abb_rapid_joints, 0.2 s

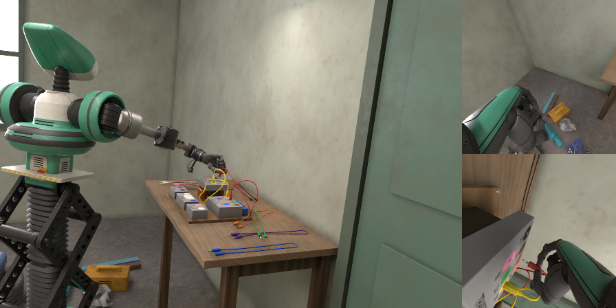R joints 75 28 -87 38 13 -98 29, 559 -509 152, -63 -72 -31, 76 -65 -3, 0, tips 20 35 106, 22 56 108, 6 45 62, -10 44 55, -22 42 51. L joints 117 100 -103 126 79 -63 49, 430 352 278, 7 -29 -95, -97 -25 0, 10, tips 18 -29 106, 18 -64 108, 6 -43 74, -10 -40 66, -21 -39 60. Torso joints 311. Base. Camera -1153 -1104 545, 94 31 -16, 32 -94 9
T_ROB_R: MoveAbsJ [74.7,28.1,-86.7,38.1,12.7,-97.6,29.0], vmax, fine, tool0;
T_ROB_R: g_MoveTo 0.0;
T_ROB_R: Set_thumb [19.8,35.3,106.1];
T_ROB_R: Set_index [21.7,55.7,107.6];
T_ROB_R: Set_middle [6.4,44.8,62.2];
T_ROB_R: Set_ring [-10.0,43.7,55.5];
T_ROB_R: Set_little [-22.5,42.3,50.6];
T_ROB_L: MoveAbsJ [116.6,100.2,-102.5,125.9,78.9,-62.6,48.8], vmax, fine, tool0;
T_ROB_L: g_MoveTo 9.8;
T_ROB_L: Set_thumb [17.6,-29.1,106.4];
T_ROB_L: Set_index [17.6,-64.4,107.7];
T_ROB_L: Set_middle [6.2,-43.3,74.1];
T_ROB_L: Set_ring [-9.6,-40.2,66.3];
T_ROB_L: Set_little [-21.4,-39.1,60.0];
Set_torso [310.5];
Set_base [0.0,0.0,0.0];

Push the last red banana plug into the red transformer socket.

T_ROB_R: MoveAbsJ [74.4,27.7,-86.6,37.3,12.6,-97.2,29.1], vmax, fine, tool0;
T_ROB_R: Set_thumb [22.1,46.3,100.2];
T_ROB_R: Set_index [20.8,44.7,100.0];
T_ROB_R: Set_middle [6.4,44.8,62.3];
T_ROB_R: Set_ring [-10.0,43.8,55.4];
T_ROB_R: Set_little [-21.6,42.4,50.4];
T_ROB_L: g_MoveTo 10.0;
T_ROB_L: Set_thumb [17.8,-29.1,106.7];
T_ROB_L: Set_index [17.6,-64.5,107.7];
T_ROB_L: Set_middle [6.1,-43.5,73.6];
T_ROB_L: Set_ring [-9.7,-39.9,65.6];
T_ROB_L: Set_little [-21.8,-39.1,59.5];
